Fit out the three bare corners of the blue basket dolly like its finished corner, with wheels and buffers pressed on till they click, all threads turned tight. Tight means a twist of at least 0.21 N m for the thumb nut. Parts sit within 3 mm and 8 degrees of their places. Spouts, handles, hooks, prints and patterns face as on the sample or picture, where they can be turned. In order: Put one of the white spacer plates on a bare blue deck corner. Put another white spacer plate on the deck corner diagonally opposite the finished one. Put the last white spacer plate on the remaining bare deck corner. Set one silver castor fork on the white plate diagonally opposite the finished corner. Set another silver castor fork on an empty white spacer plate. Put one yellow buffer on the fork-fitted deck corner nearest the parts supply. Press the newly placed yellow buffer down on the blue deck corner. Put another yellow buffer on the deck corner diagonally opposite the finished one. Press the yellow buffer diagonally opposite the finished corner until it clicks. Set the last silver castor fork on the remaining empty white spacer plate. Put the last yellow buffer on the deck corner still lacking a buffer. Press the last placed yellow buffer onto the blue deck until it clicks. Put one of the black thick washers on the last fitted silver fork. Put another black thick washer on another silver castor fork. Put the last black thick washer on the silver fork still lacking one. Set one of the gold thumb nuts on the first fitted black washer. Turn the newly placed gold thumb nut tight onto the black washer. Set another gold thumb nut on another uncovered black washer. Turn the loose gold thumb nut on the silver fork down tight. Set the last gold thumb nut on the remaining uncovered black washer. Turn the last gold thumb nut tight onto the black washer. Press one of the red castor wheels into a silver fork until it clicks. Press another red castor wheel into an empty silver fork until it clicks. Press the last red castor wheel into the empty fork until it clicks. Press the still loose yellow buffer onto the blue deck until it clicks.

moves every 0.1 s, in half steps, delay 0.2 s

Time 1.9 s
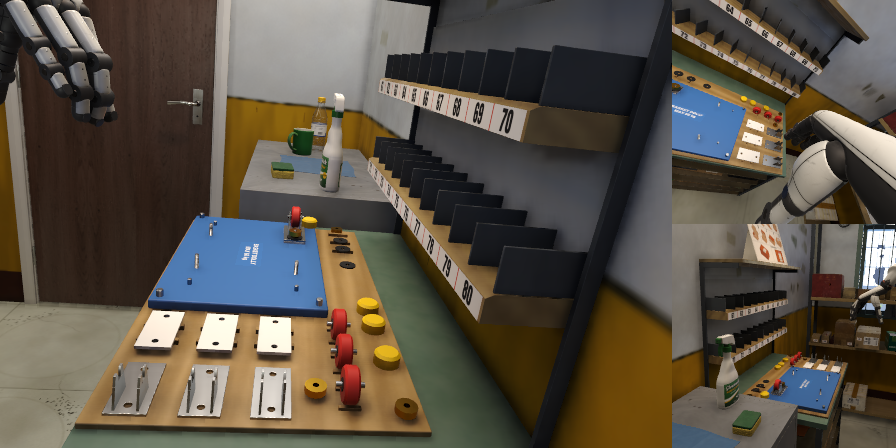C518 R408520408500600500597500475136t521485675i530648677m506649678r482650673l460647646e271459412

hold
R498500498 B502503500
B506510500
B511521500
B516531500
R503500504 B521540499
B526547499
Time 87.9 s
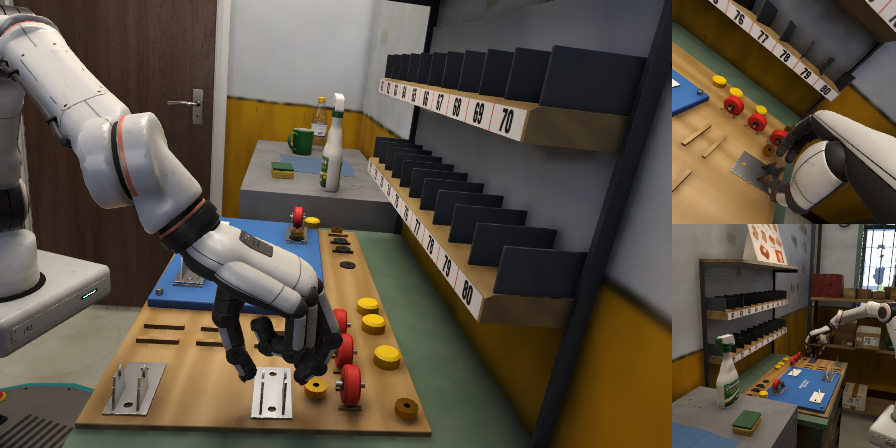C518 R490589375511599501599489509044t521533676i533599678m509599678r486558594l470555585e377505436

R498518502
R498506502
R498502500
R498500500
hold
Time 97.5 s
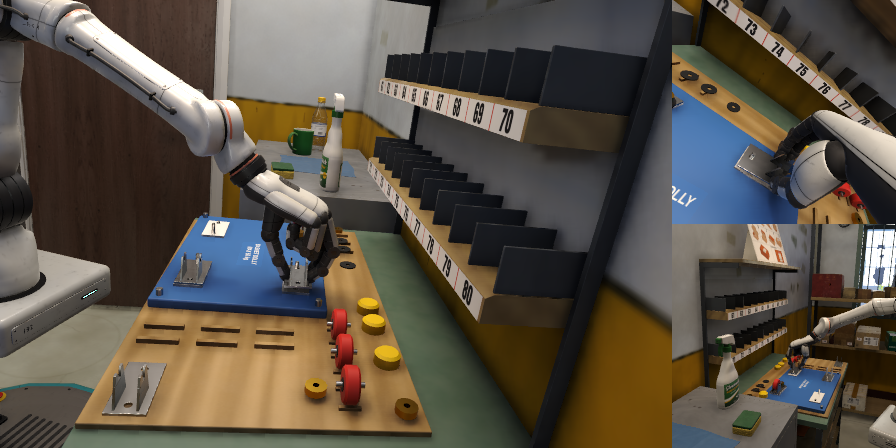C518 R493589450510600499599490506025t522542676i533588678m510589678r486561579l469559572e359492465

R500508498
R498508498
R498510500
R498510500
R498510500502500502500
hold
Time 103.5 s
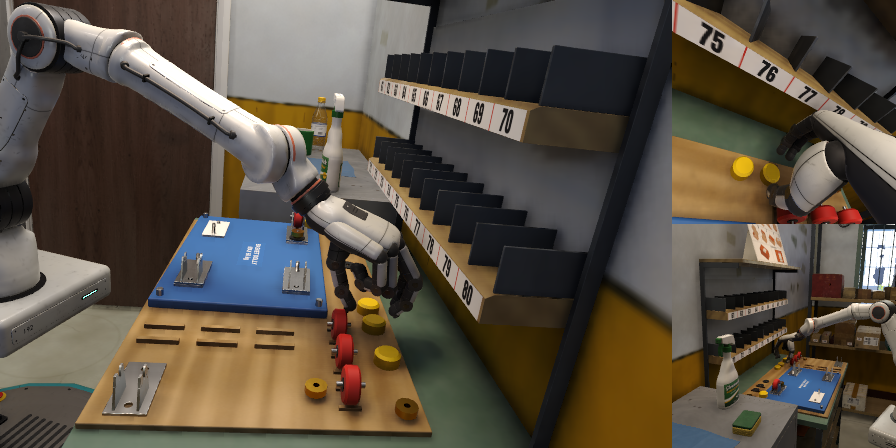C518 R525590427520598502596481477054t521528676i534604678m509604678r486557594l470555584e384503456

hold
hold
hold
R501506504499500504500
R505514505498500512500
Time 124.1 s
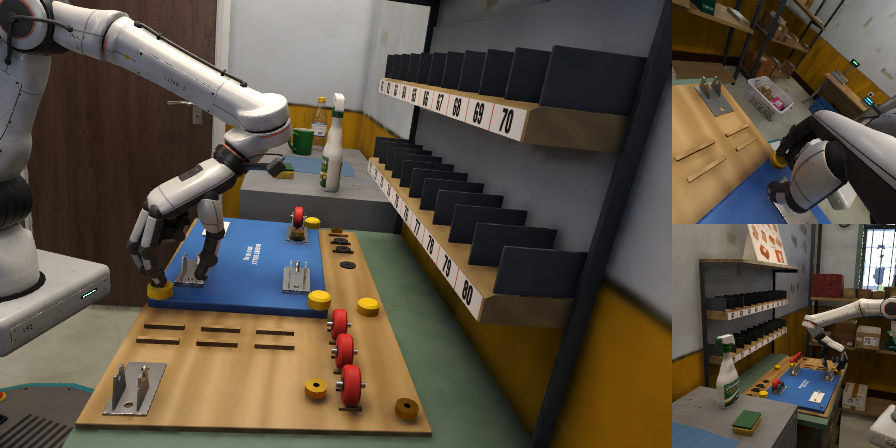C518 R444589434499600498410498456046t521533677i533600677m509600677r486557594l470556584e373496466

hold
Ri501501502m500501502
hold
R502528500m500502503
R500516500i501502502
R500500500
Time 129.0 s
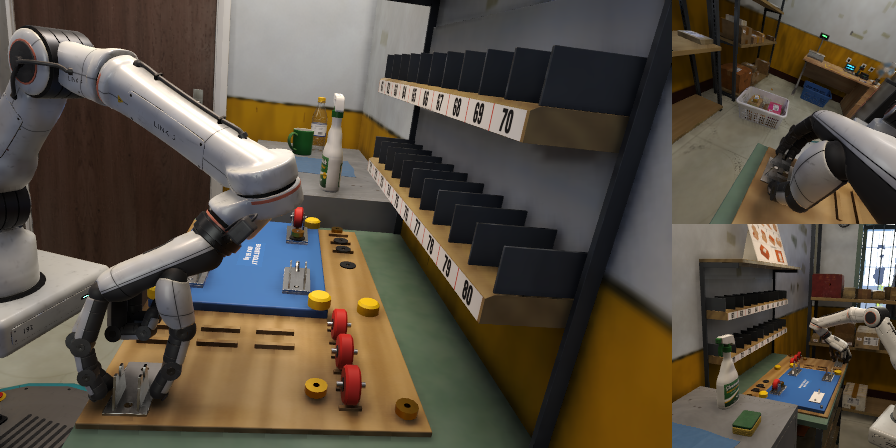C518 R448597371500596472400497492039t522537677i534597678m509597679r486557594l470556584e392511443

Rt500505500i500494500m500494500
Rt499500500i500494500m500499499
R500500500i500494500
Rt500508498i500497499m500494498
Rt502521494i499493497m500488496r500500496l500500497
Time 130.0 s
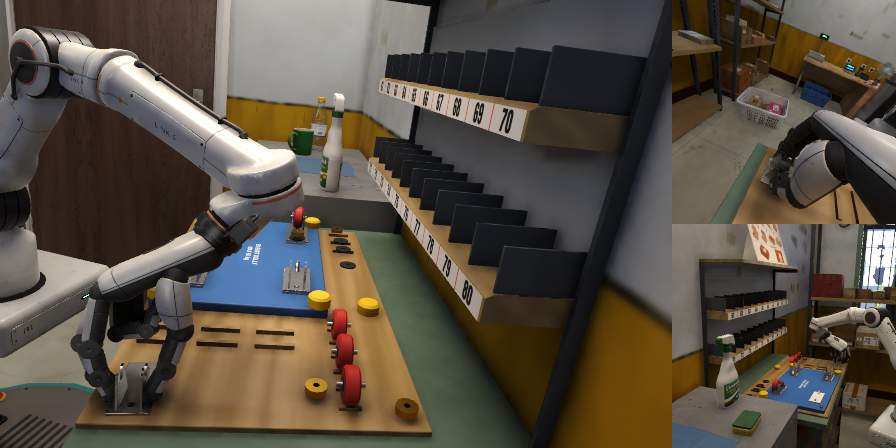C518 R448597372499596472400497492027t521541677i534587678m509593679r486557590l470556581e392511443

R493456568502454498500r500501496l500501497
R492456588502442498500
R493458600504434499500r500501496l500501497
R494462604504434499500
R495464608504434501500
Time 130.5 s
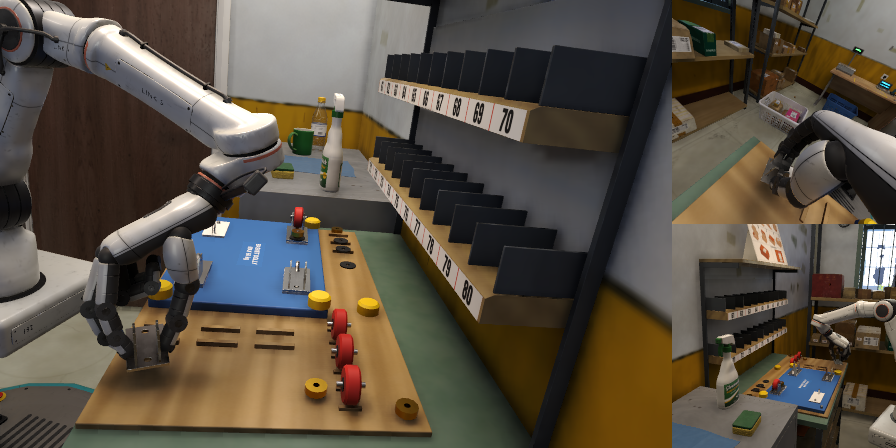C518 R448588385510596475409499459027t521542677i533587678m509593679r486558584l470558576e377499456

R493468608504436501500m499480491r499502498l500501498
R495470608506434501500
R495472612506432501500
R497476611504434501500
R499480613504432501500
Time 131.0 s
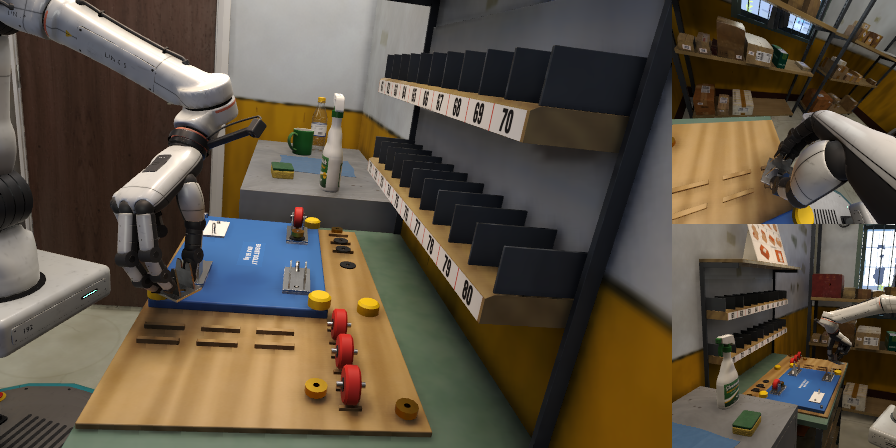C518 R448579415522597488450500413027t521542677i533587678m509593679r486560580l469559572e347491468

R499486611506432501500
R499488613506432501500
R499492615504432501500
R499496613504434503500
R500500617504432503500
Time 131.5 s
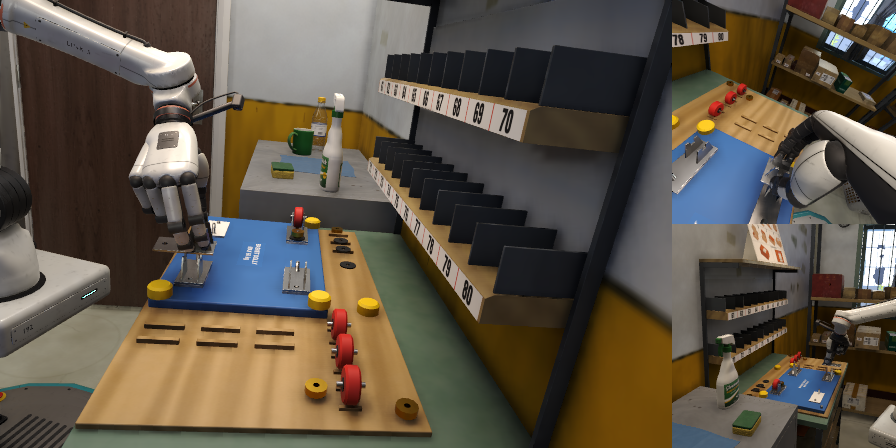C518 R448575447523597505512502401027t521542677i533587678m509593679r486560580l469559572e323492468

R500502617504432501500
R500504617506432501500
R499504615506432499500
R495506612504432499500
R491508610504432497500
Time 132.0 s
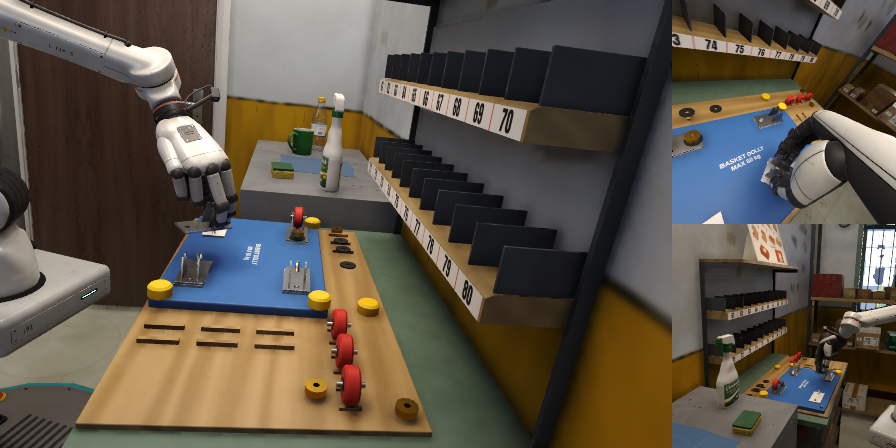C518 R448576480513598516568503427027t521542677i533587678m509593679r486560580l469559572e315495462

R488508603507436495500
R481510596507438495500
R477512580507444495500t505532489m499479490r500501499
R478514562509454493500
R483514538509470495500
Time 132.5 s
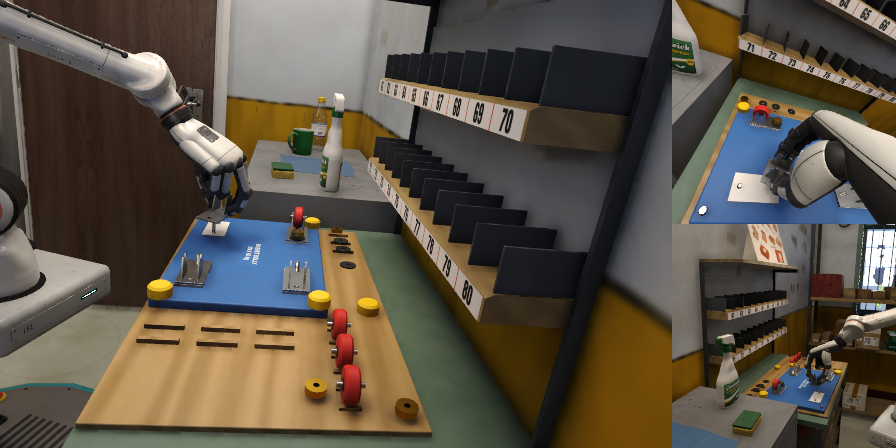C518 R443580512502597523599501486027t521542677i533587678m509593679r486560580l469559572e315495458

R491510519506484497500
R497506508
R500504502504498501500
hold
hold
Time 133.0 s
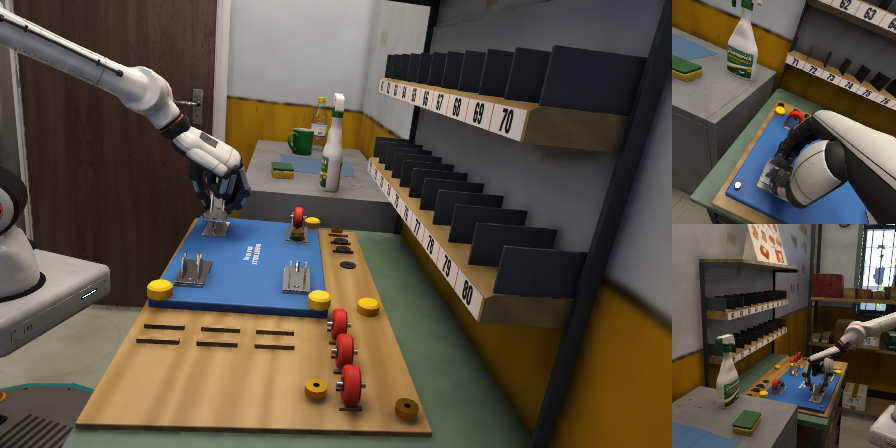C518 R440583520500597526600498507027t521542677i533587678m510593679r486561579l469559572e314495459

R500498500502500500500
hold
hold
Rt505531490i498487496m498478490
hold
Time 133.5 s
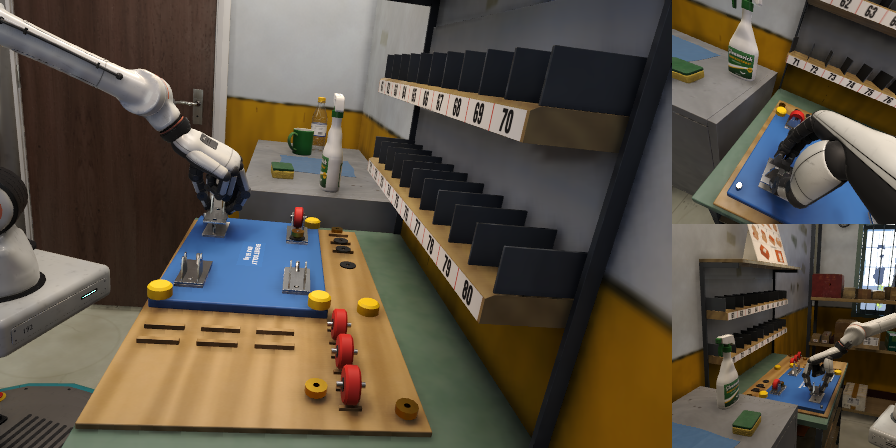C518 R440583520500596528600498507027t521542677i533587678m510593679r486561579l469559572e314495459

hold
hold
hold
R501498496
hold
hold
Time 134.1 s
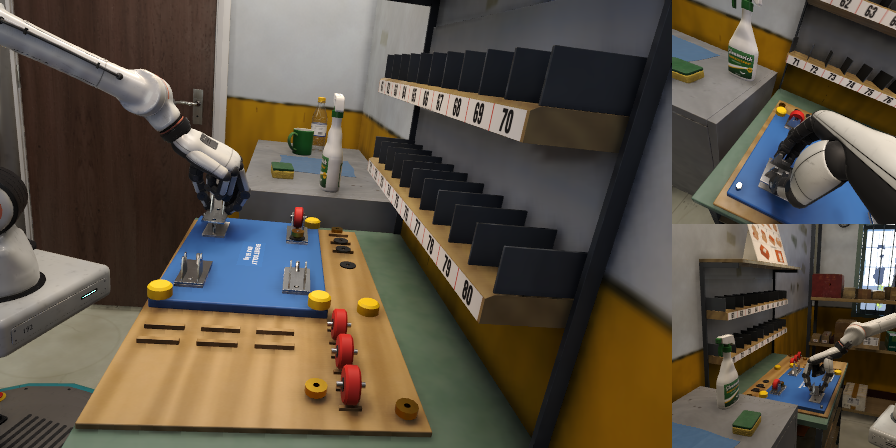C518 R440583520500596528600498507027t522541677i533588678m508592679r486561579l469559572e314495459

hold
R501506496
R501512496
R501514496
R500510498
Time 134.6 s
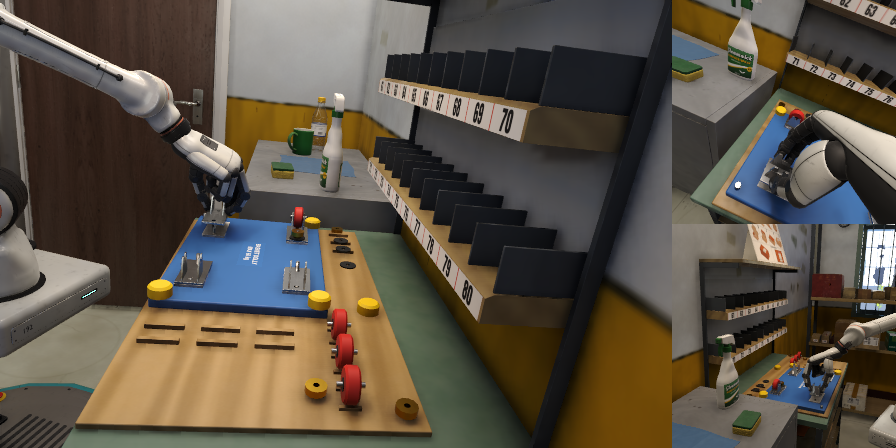C518 R440584520500596528600498507027t522541677i533588678m508592679r486561579l469559572e315495459

R500506498
Rt503532490i499487496
hold
hold
R500504498
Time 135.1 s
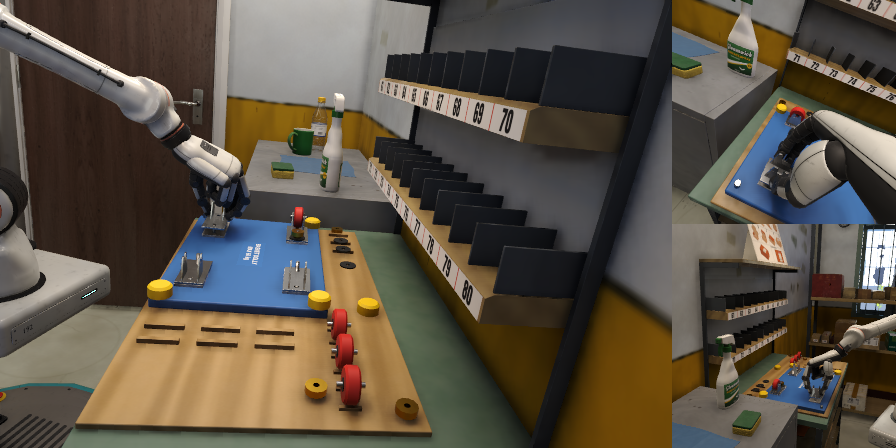C518 R440587520500596528600498507027t522542677i534588678m508592679r486561579l469559572e316494460

R500512498
R498516500
R498514500
R498512498
R500508498
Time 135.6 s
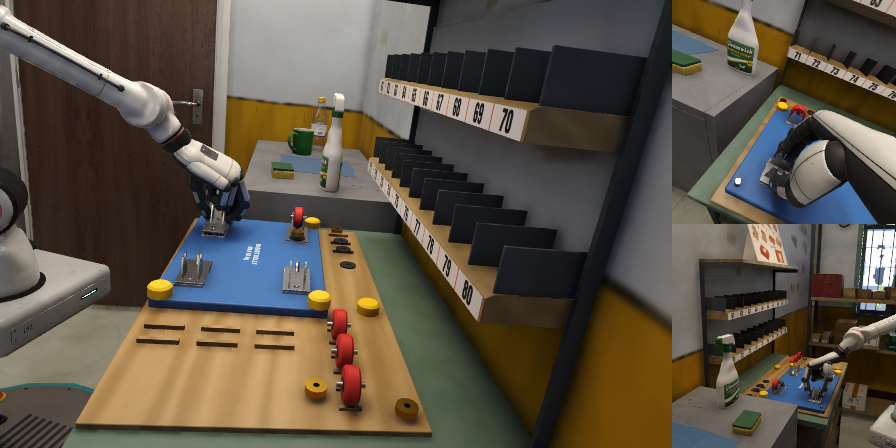C518 R440590520500596528600498507027t522542677i534588678m509592679r486561579l469559572e316494460

R500504498
hold
R498504498t502532490m499478490
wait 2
Rt501516496i499494498m500489495
Rt500501500i500501500m500500501
R498502498t500499500m500501500
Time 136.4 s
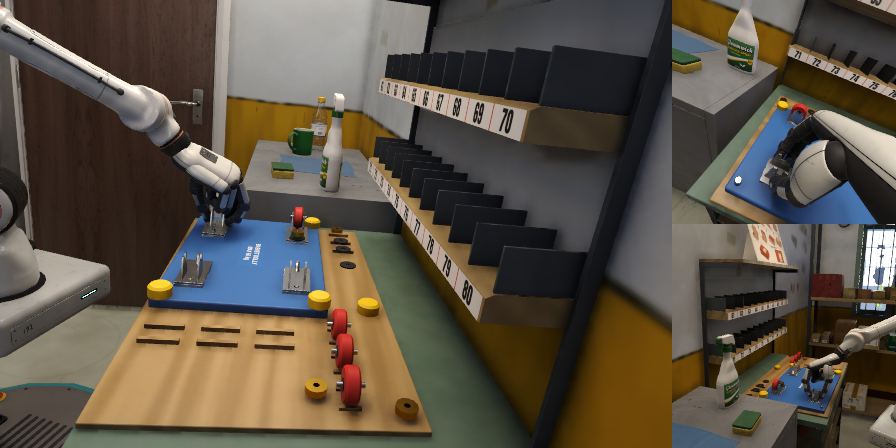C518 R440591520500596528600498507027t522541677i534587678m509592679r486561579l469559572e317494460

R498498500t500499500i500502500m500502500
R500488500t500498500i500502500m500503500
R500472498497500504500t500498500i500502500m500503500
R505452491497502508500t500493499i500509500m500507499r500500504l501498505
R513442482495504509500t499489499i500514500m500511499r500498505l500498504
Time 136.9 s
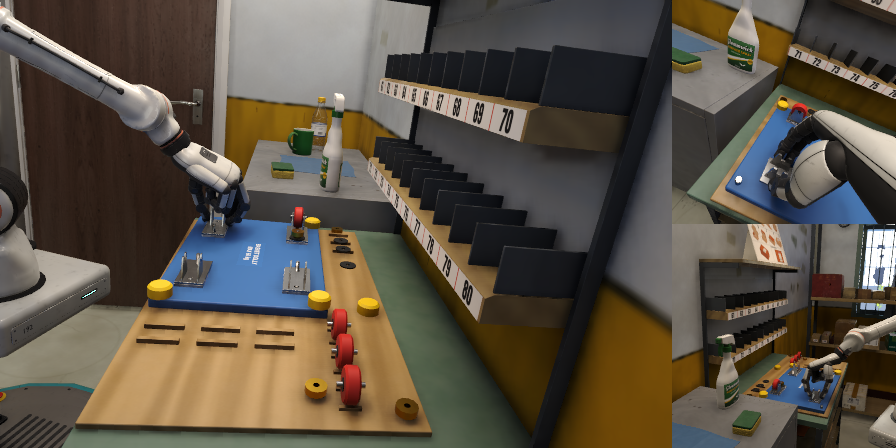C518 R440590520500596528600498507032t522539677i534590678m509594679r486561579l469559572e317494460

R527452463495508507500t499492500m500508500r500497510l501497508
R546470446496514503500t499496500m500504500l500499504
R570488431496520497500r500500505
R589502423495524495500r500500503l500500502
R595510422495526493500r500500503
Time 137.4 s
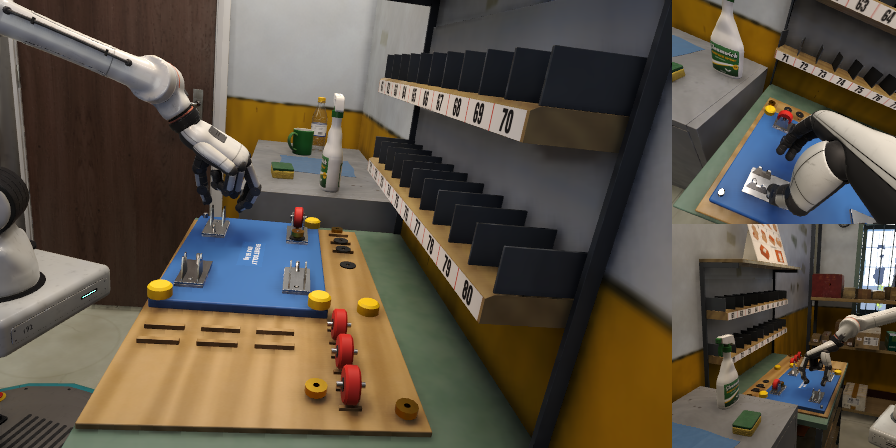C518 R446578512496597524600504500055t521528677i534604678m509605678r486558589l469556579e318494462

R600512421493526493500l501500502
R597514424493524491500r500499502l501500502
R599514423493524491500l501500502
R595514424493522491500l500500502
R596514420491522491500l500499502
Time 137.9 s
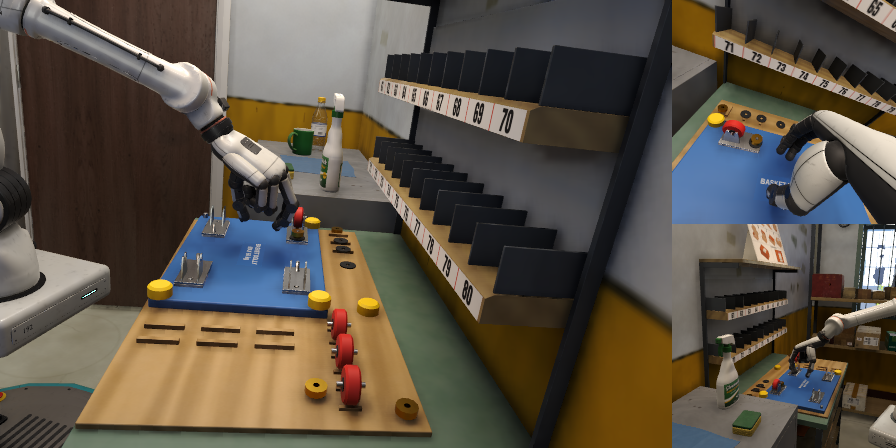C518 R471581491505598520598500478055t521528677i534604678m509605678r486557593l470556582e335490469

R596516418491524491500
R594516420491522491500
R592516418491520491500
R590514415491520491500
R590512415489518492500
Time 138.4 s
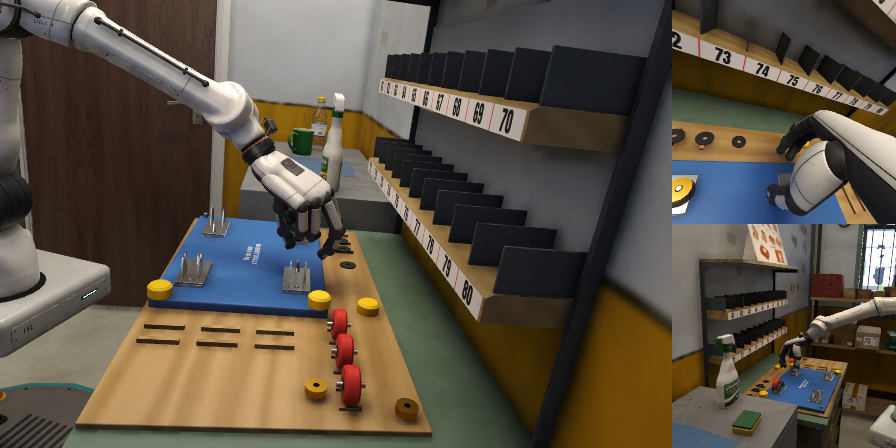C518 R497585470513598513591493460055t521528677i534604678m509605678r486557594l470555585e358492469

R583510420489516492500
R570510433491514493500
R554510447493510493500
R535508464495506495500
R517506480497504496500
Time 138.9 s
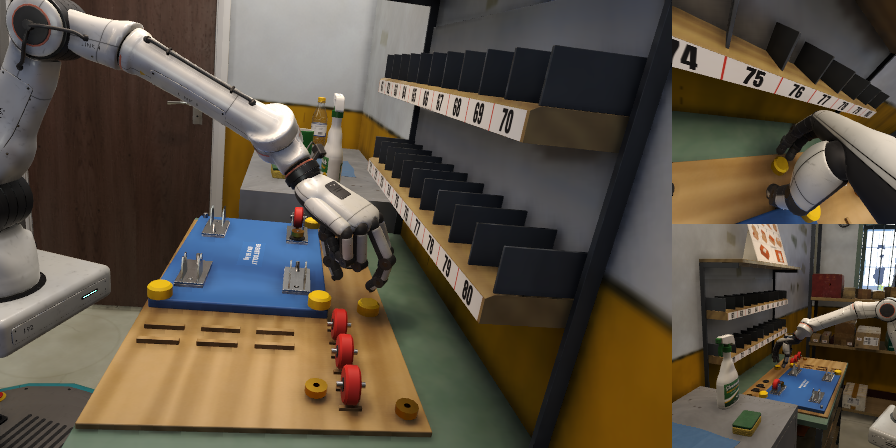C518 R520589448518598503584486447055t521528677i534604678m509605678r486557594l470555585e379499466

R507504491
hold
hold
R498498500
hold
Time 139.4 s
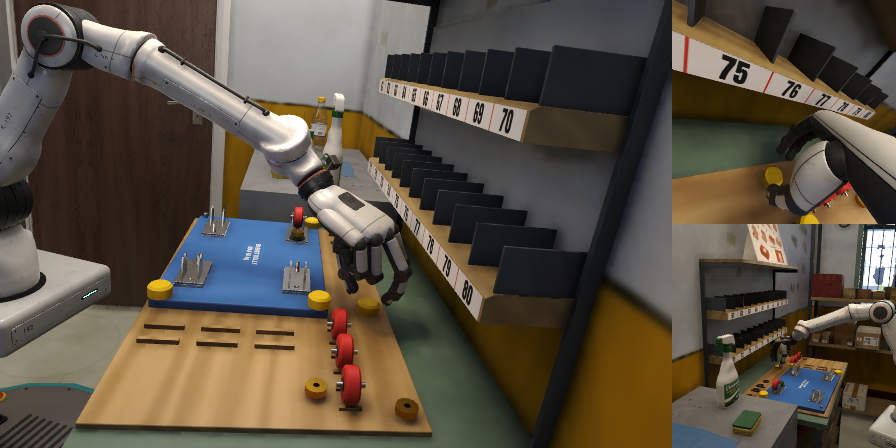C518 R525591442521598501582483445055t521528677i534604678m509605678r486557594l470555585e384502465

hold
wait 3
R498498502
hold
hold
hold
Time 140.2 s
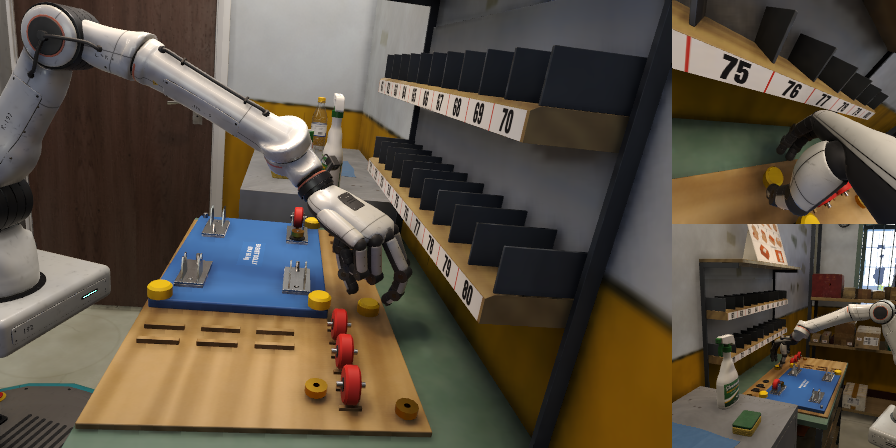C518 R525591443521598500582483445055t521528677i534604678m509605678r486557594l470555585e384502465

R500506498499502506500
R500514498498502514500
R502524500497502522500
R502526500497500524500
R502522500500500518500
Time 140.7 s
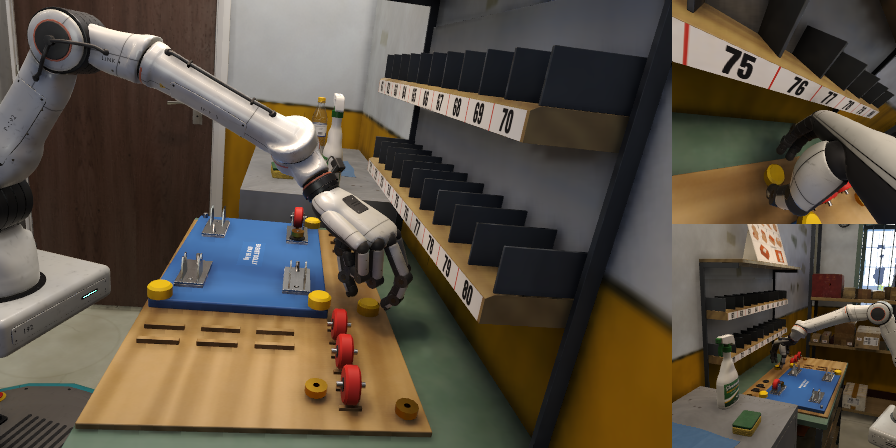C518 R525594443514599499582488444055t521528677i534604678m509605678r486557594l470555585e386503466

R500512500499500510500
R498502500499500506500
R498502500
hold
hold
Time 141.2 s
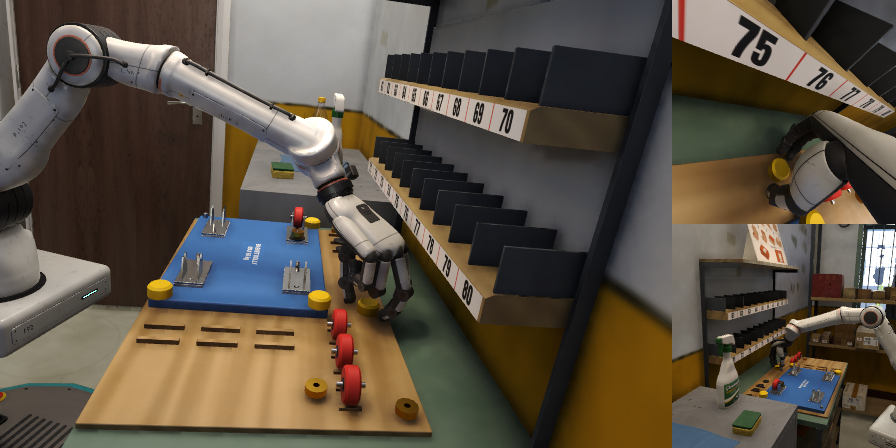C518 R525598443501600498583498444055t521529677i534604678m509605678r486557594l470555585e393508466

Rt500505500i500494500m500495500
hold
Ri500494500m500495500
Rt500506500i500494500m500494500
Ri500494500
Rt500507500i500494500m500494500
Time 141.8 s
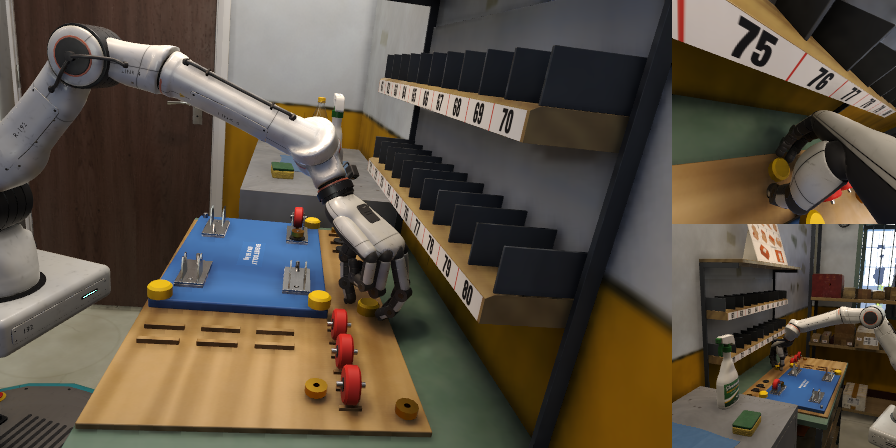C518 R525598443501600499583499444048t521530677i534599678m509600678r486557594l470555585e394508466

Rt500508500i500494500m500494500
Rt501508499i499494500m500494500
Rt501509499i499494500m500494500
Rt501505499i500494500m500494500
Rt501515497i499494498m500495498r500501498l501501499
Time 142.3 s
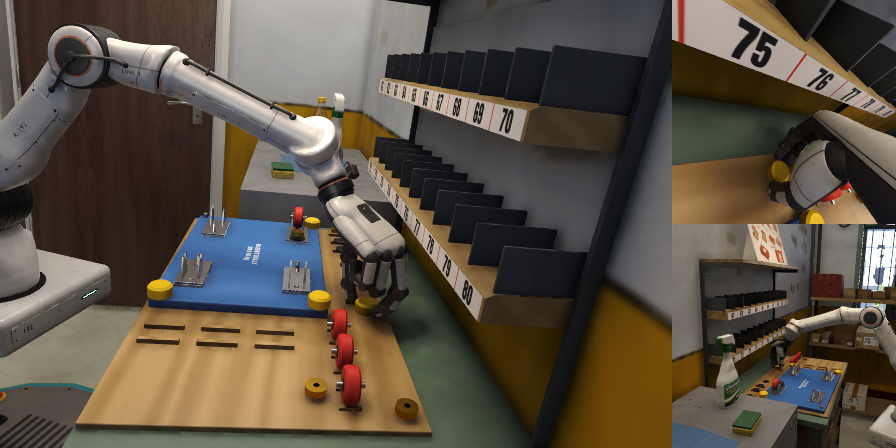C518 R525598443501600499583499444035t521533678i534589679m509590678r486557594l470555585e394508465

Rt502528493i498490496m499491495r500500496l501501496
Rt503538488i497486494m499487493r500500496
Rt503536489r500500496l501501496
R496494499t503535489i498485495m500486494r500500496l501501496
R490484501r500500496
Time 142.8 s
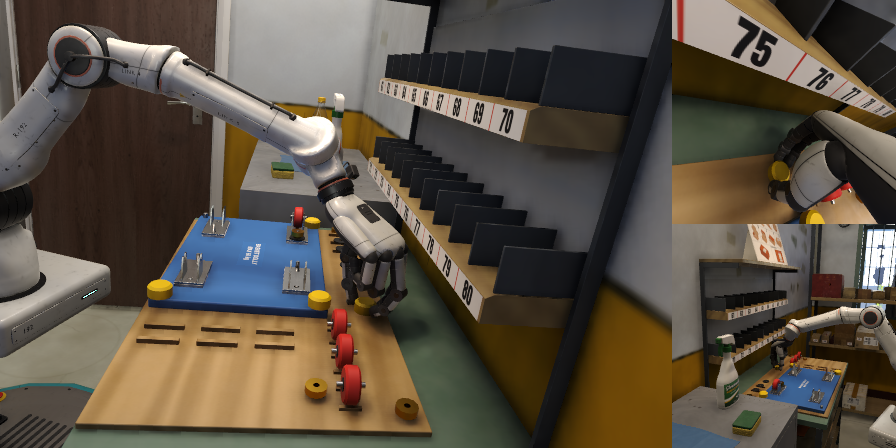C518 R525598443501600499583499444030t521536677i533587678m508588678r486557590l470556581e394508465

R471470508501502494500t503534490r500501496l500501497
R443458521503504490500i497484495r500501496l500500497
R420452538504502488500
R410452556505498491500r499501496l500501497
R409454573505494495500
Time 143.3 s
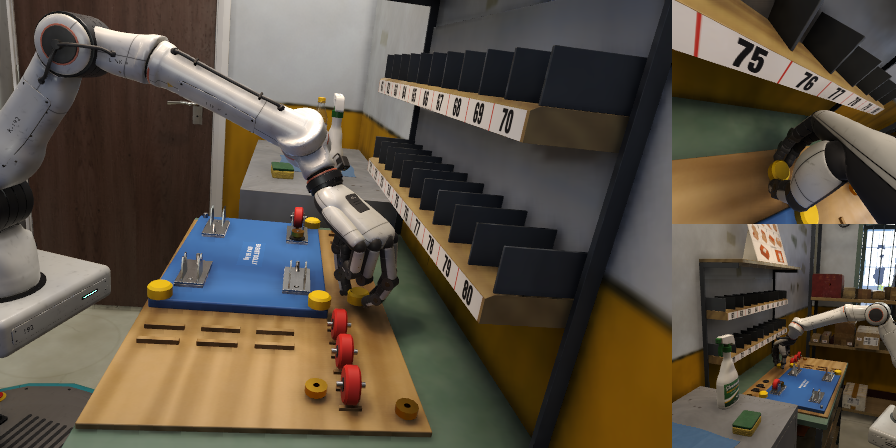C518 R519593445505600500582496443030t521536677i534587678m509589678r486558584l470558576e386503467

R418456586502490498500
R425462595500484502500r500502499l500501499
R426468601499480504500
R424474601501478506500
R424480599501478506500r499502499l500500499
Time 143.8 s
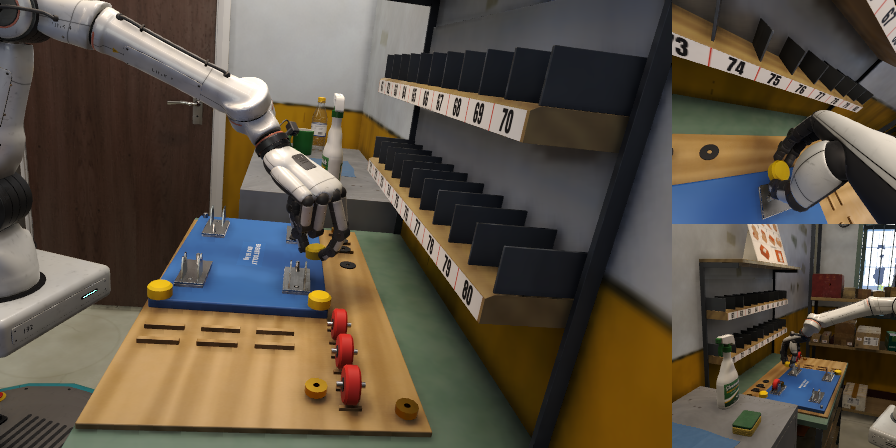C518 R498581466511599502585491449030t521536677i534587678m509589678r486559580l469559573e360492471

R420484598499478506500
R416486598499478506500
R417490594499478508500
R415492593499478508500
R413494593499478506500
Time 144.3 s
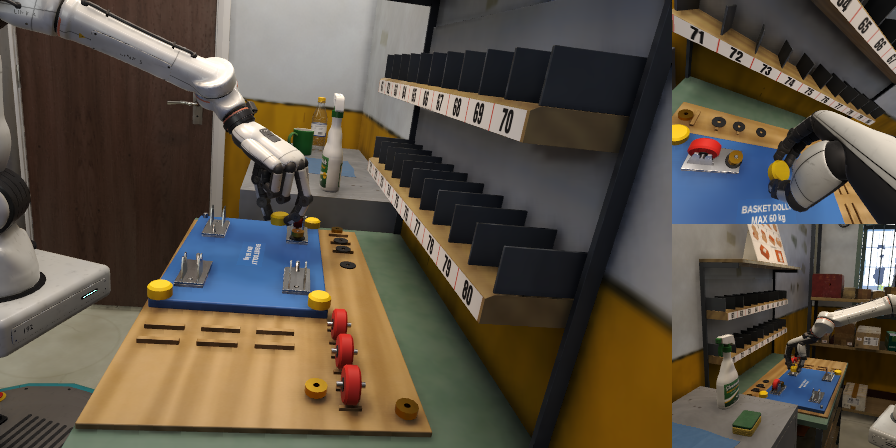C518 R475575495508600501595493468030t521536677i534587678m509589678r485561579l468559572e339490469

R413494591501478506500
R411498589501478506500
R407504588499478506500
R404514582499476506500
R406530568499476506500
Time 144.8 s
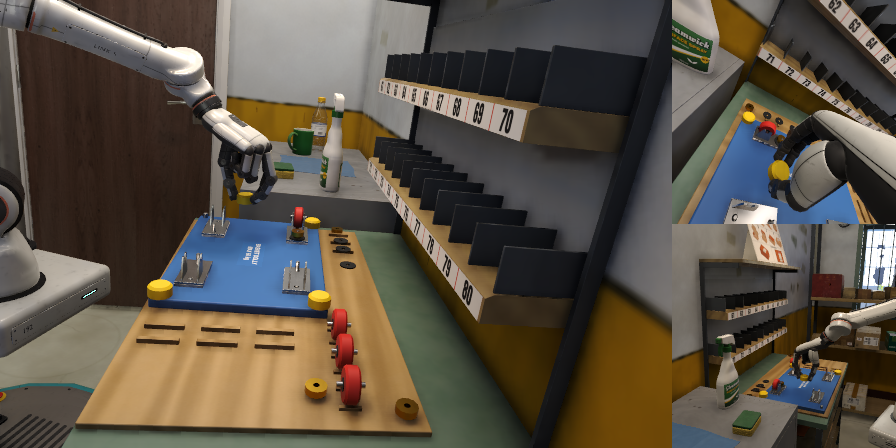C518 R454574517505600500599495485030t521536677i534587678m509589678r485561579l468559572e331491463

R416544551501480506500
R433550531501484504500
R456544514501488504500
R477530505
R492518503502496502500
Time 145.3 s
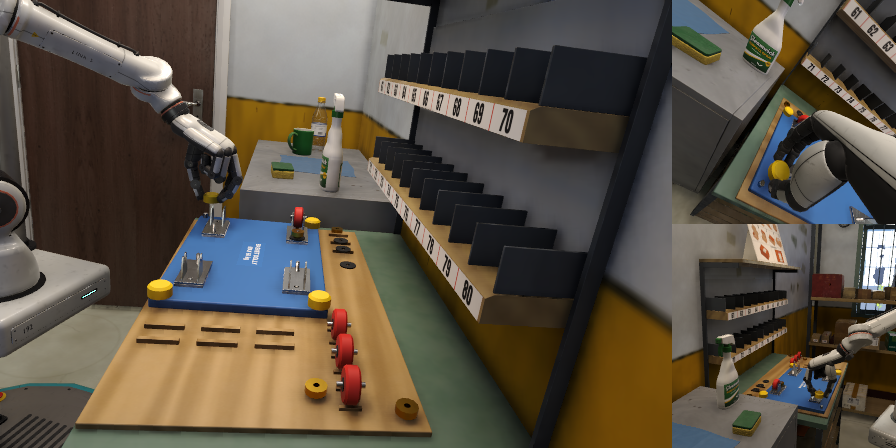C518 R432583534504600499600496504030t521536677i534587678m509589678r485561579l468559572e328492455

R496510499502498502500
R498504498
hold
hold
hold
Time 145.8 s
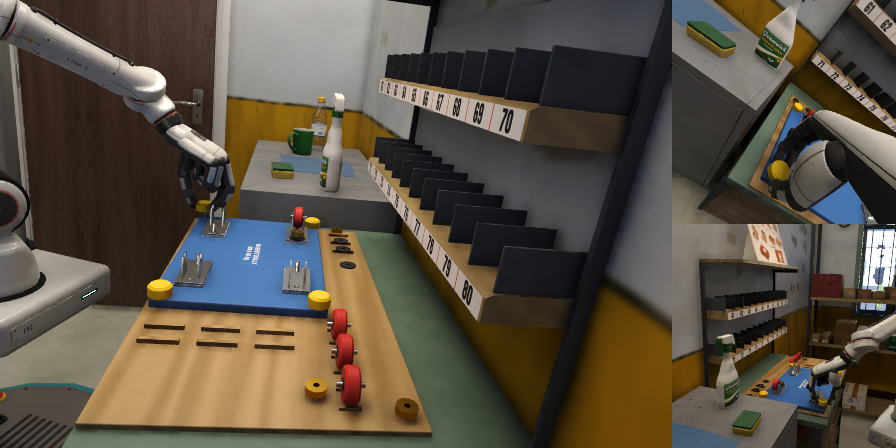C518 R428588535502600500600498507030t521536677i534587678m509589678r485561579l468559572e327492455

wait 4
R500500498
hold
hold
hold
R504504501
R508510501
R506516499
R502516498
R500514498
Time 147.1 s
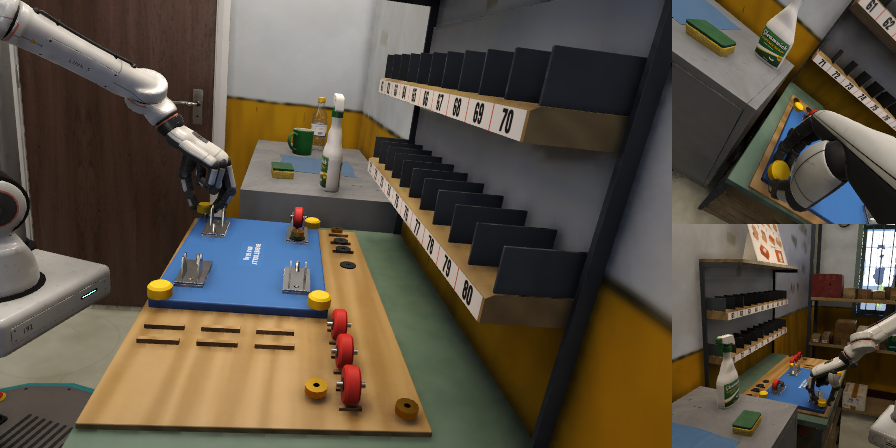C518 R429589535502600500600498507030t521536677i534587678m509589678r485561579l468559572e328492456

R500514498
R500506498500500498500
hold
hold
Rt501526493i498488496m499489496
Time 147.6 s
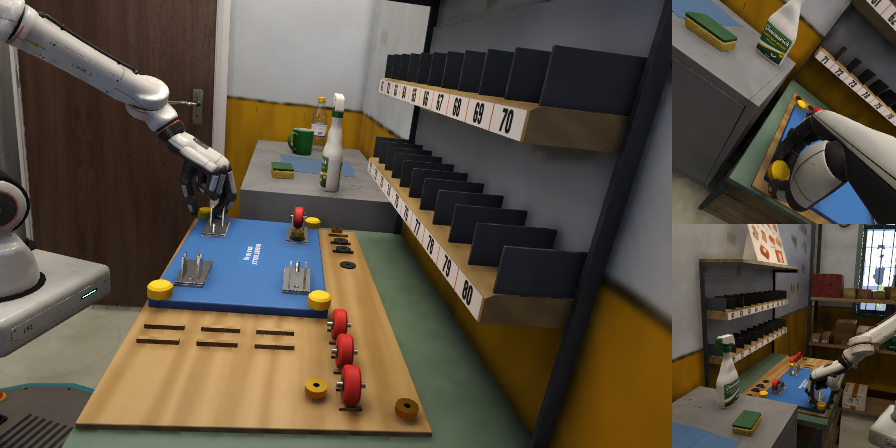C518 R430593535502600500600498507030t521536677i534587678m509588678r485561579l468559572e329492457

Rt500509499i499496499m500496499
Rt500499500i500501500m500501500
Rt500499500m500501500
Rt500499500i500502500m500502500
Rt500499500i500502500m500502500
Rt500496500i500508500m500507500r500499502l500499502
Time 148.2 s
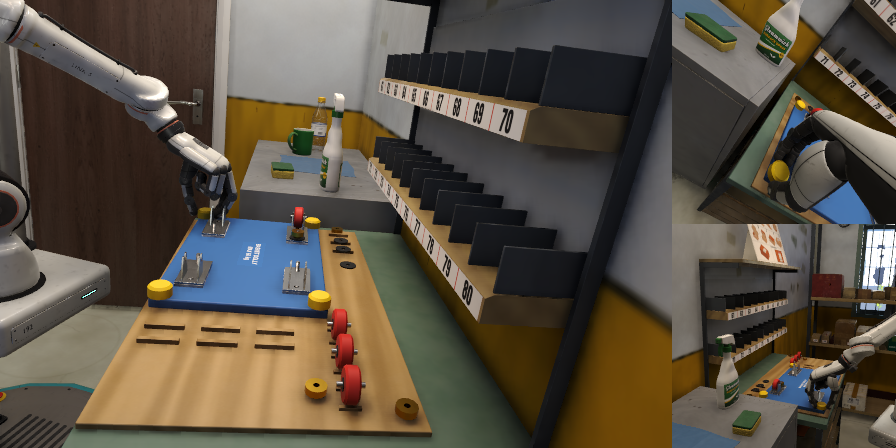C518 R430593535502600500600498507034t521533677i534588678m509590678r485561579l468559572e329492457

Rt500495499i500511500m500509500r500500505
Rt500497499r500499506l501497507
Rt500501500m500504500r501495507l501499504
Rt500504500i499501500r500497508l502498507
R500488498l501499506
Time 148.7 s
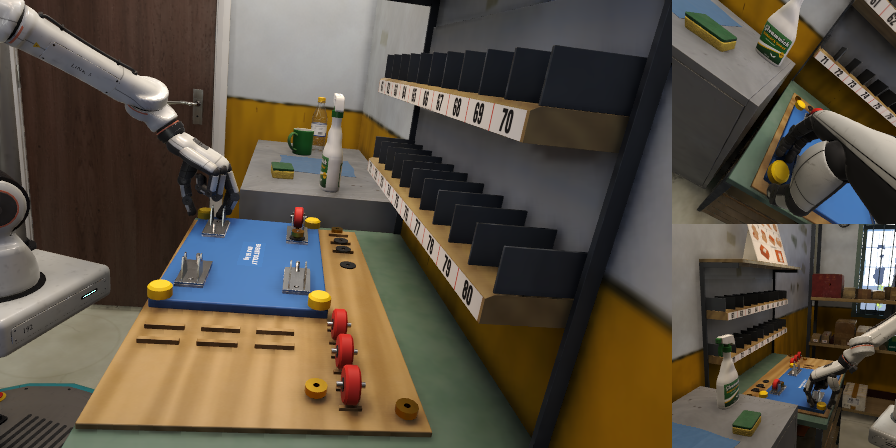C518 R430593535502600500600498507049t521529676i534600678m509599678r486560585l469557577e329492457

R498478498r500501504
R498468500500502500500t500501500r500500503
R494468501500508502500l501500502
R486478502500520502500
R475492505500534502500
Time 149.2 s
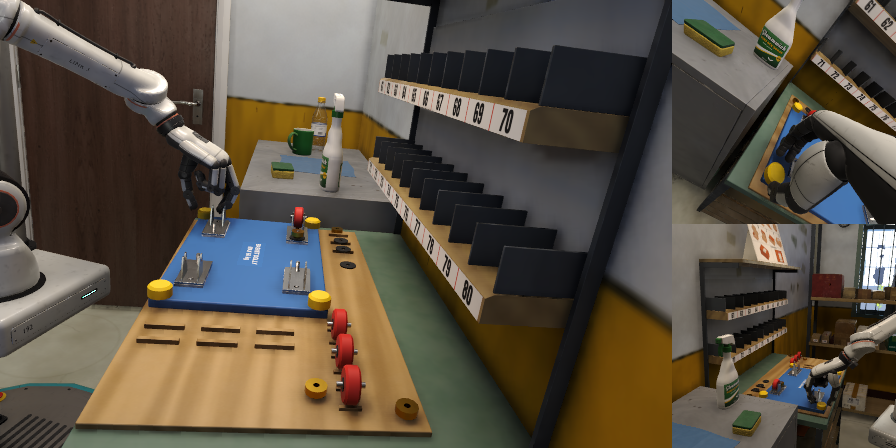C518 R429587535502600500600498505046t521533677i533600678m509600678r486557594l470556584e328492456

R467498508500544502500
R464502509499548504500
R475510507499534504500
R488516502500516502500
R496518497
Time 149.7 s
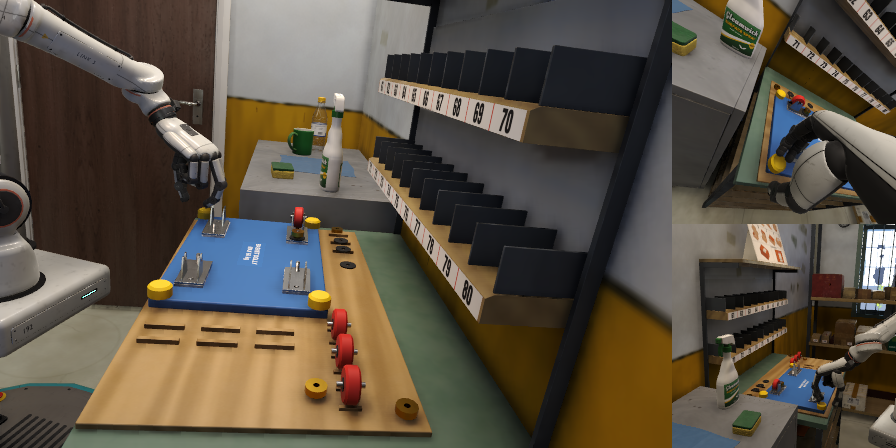C518 R422586538501600500596499471046t521533677i533600678m509600678r486557594l470556585e333491458

R498516498
R498522498
R498526498
R496530497i501501500
R496532497
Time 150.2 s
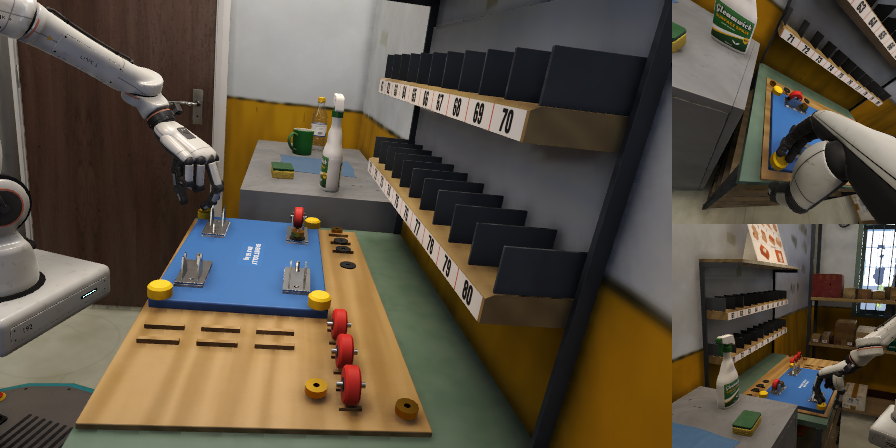C518 R422588538503600500595498468044t521533677i533599678m509599677r486557594l470556585e335491460

R497532496i501503501m501503502
R496530497
Ri502504502m501505503
hold
R496528497i502505502m501506503
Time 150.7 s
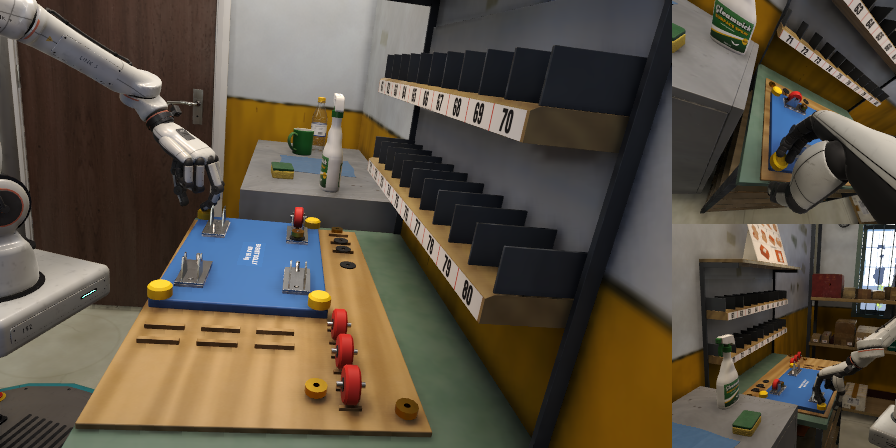C518 R422589538504600500595496468043t521533677i533598677m509598676r486557594l470556585e335491460

R496514497
R496498497m500507503
R500486498i501505502m500506503
R502478498i500502501
R500474498i499498499m500498499
R498478498500500502500i499496499m500496498
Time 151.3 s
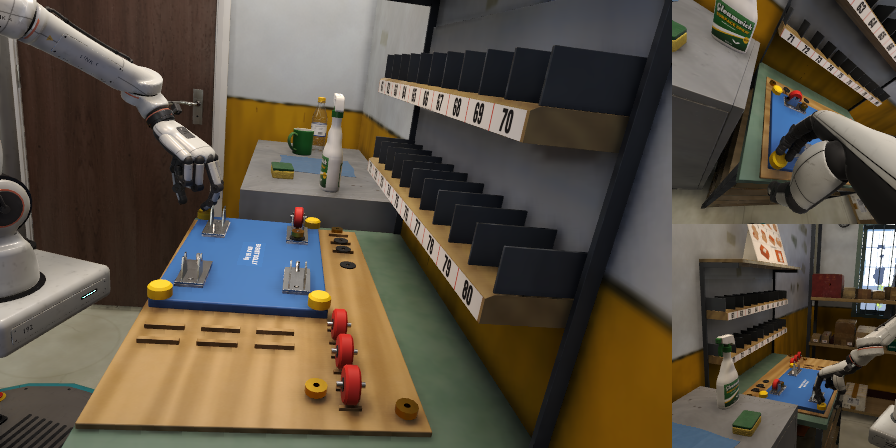C518 R421587538501600499595498468049t521533677i535603679m509604680r486557594l470556585e335491460

R498486498
R500492498m500498499
R500496498
hold
hold
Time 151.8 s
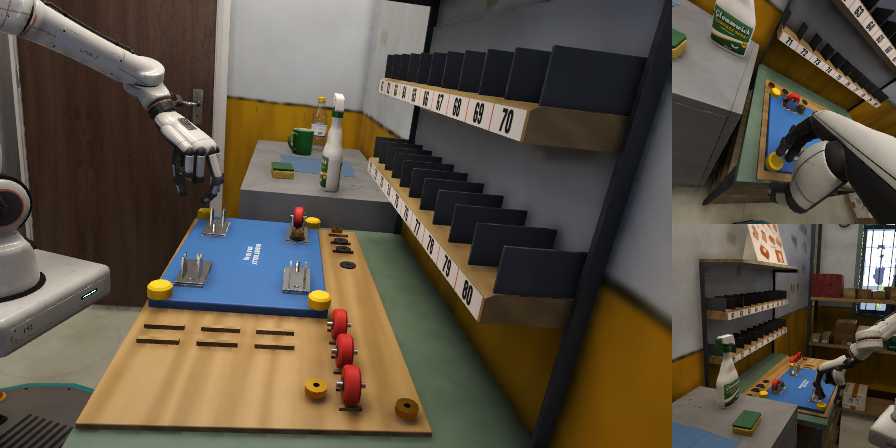C518 R421583538500600499595500468046t521533677i534600678m509601678r486557594l470556585e334491459

hold
Rt500495501i499507501m499494497
Rt500480503i496523503m498476481
Rt500464501i494537501m498464456
Rt501460497i493538497m500469444
Rt501471496i492525495m501487456
Ri493511496m502498473
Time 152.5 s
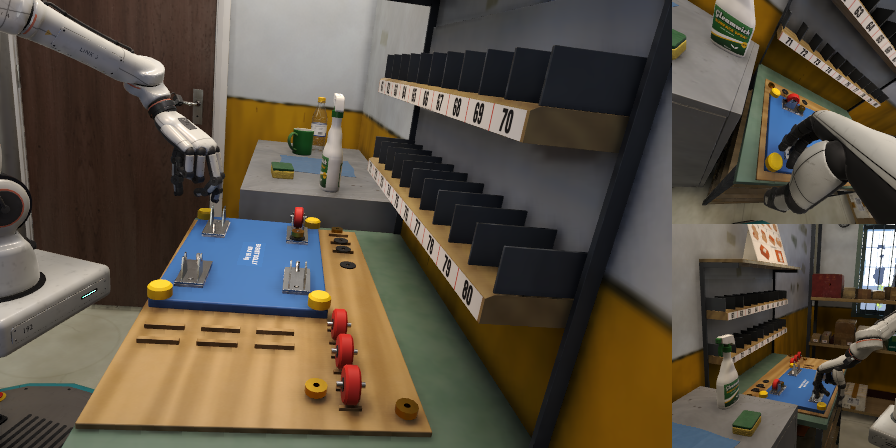C518 R421583538500600499595500468072t521506679i529631681m507568644r486557594l470556585e334491459

Rt500495499
Ri499501500m500500494
Rm500500498
R503496496t500510501i500488502
R507488495t500512502i500488502
